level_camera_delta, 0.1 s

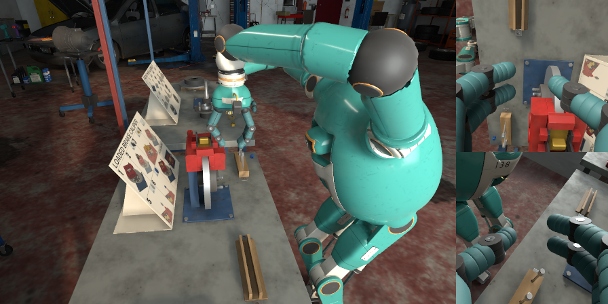R 87 410 1077, 43 43 -79, -78 -27 -57, 27, tips 0 -23 146, 12 22 146, -12 22 146. L 6 324 629, 0 100 0, -100 0 -10, 30, tips 0 24 145, 12 -23 147, -12 -23 147. Base. Camera 686, 0 49 87, 100 1 0

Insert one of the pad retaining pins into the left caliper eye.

R500502502498504499501t500500500i500500500m500500500 L500499500500500500501t500500500i500500500m500500500 B500500500
